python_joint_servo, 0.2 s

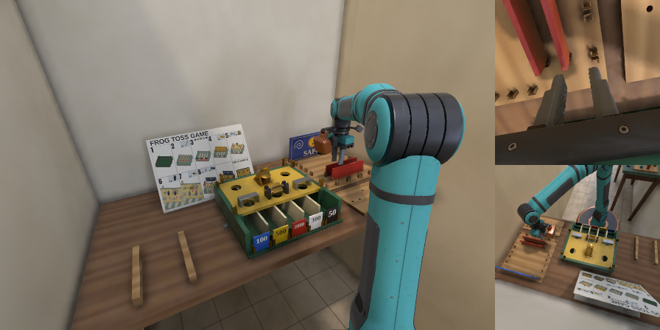R joints 36 7 97 -1 76 -125, 596 -390 917, 0 -1 -100, -100 2 0, 27. Base. Camera -72 333 1354, 83 -36 -43, -43 -90 -6
arm.servo_j([0.626, 0.116, 1.686, -0.011, 1.329, -2.177])
arm.gripper.move(0.027)
base.move(0.000, 0.000, 0.000)

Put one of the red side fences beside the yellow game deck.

arm.servo_j([0.686, 0.192, 1.611, -0.005, 1.332, -2.237])
